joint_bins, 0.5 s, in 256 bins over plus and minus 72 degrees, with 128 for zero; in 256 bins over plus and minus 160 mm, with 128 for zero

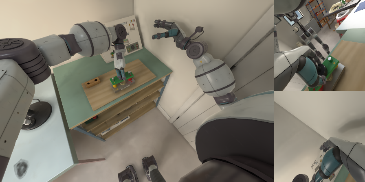R joints 16 42 16 120 -112 28 -110, 680 -373 367, 56 83 -1, 83 -56 6, 119, tips 21 -14 152, 30 130 154, 6 130 155. L joints 104 3 -100 64 117 -102 -133, 652 -121 128, 0 -3 -100, 97 -24 0, 45, tips 26 -24 153, 30 -92 155, 5 -88 154. Torso joints 500. Base. Camera 167 -28 654, 50 -22 -84, -40 -92 0

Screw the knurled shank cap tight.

128 128 128 128 128 128 128 255 128 128 128 128 128 128 128 128 128 131 124 124 130 120 121 107 64 124 129 128 128 128 128 128 128 128 127 128 128 128
